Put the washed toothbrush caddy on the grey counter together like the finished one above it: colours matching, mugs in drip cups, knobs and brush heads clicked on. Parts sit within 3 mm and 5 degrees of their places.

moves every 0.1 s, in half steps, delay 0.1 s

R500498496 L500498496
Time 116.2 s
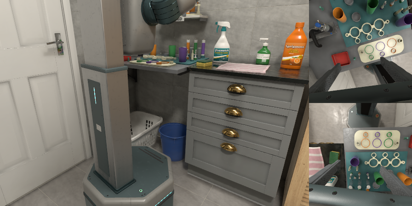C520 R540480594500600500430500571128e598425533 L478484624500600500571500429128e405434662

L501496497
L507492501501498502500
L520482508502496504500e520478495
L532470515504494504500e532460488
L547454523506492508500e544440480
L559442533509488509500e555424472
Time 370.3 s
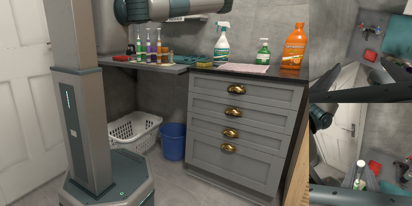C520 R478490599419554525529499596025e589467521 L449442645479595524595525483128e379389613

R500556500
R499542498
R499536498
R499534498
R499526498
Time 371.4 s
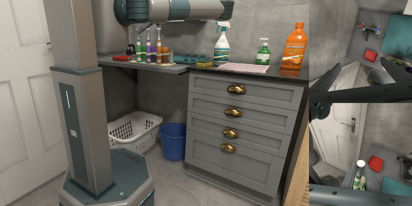C520 R478502599419553525529500596033e590476520 L449442645479595524595525484128e379389613

hold
R499496498
R499480498e500484500
R499460498
R501438496
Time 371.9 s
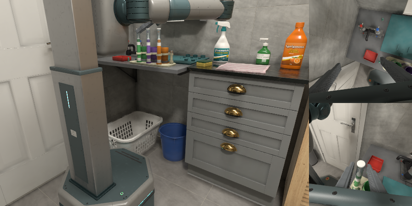C520 R478500599419553525529500596040e590474520 L449442645479595524595525483128e379388613

R508426491
R527426479
R554434465
R580444448
R600454436
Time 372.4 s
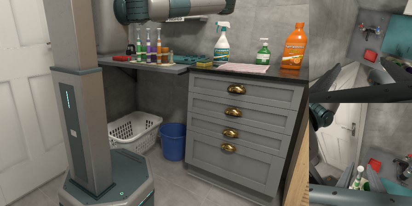C520 R485487595419554525529500596040e592469513 L448442645479595524595525483128e379388613

R612462428e524508386
R618468426
R619472424
R619476424
R619478424
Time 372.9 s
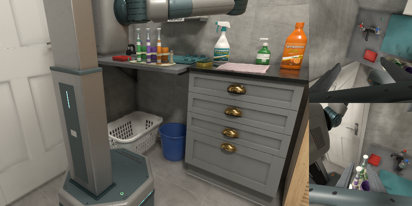C520 R509481581419553525530499595040e596471490 L449442645479595524595525484128e379389613

R619480426e499504402
R616480427
R609482431
R589484441
R568488456
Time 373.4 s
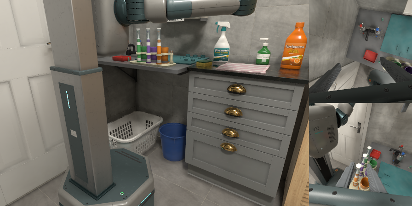C520 R529478568419553525530499596040e596472474 L449442644479595524595525484128e379389613

R540494473
hold
hold
hold
R498498499
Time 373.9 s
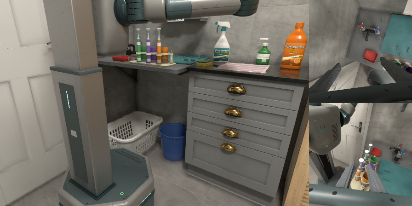C520 R537477564419553525529500596040e595473469 L449442645479595524595525484128e380389613

hold
hold
hold
hold
hold
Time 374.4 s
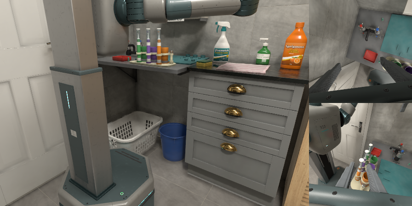C520 R537477564419553525529500596040e595473469 L449442645479595524595525483128e380389613

hold
hold
hold
hold
hold
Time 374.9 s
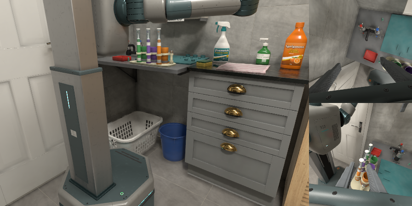C520 R537477564419553525529500596040e595473469 L449442645479595524595525484128e380389613

done
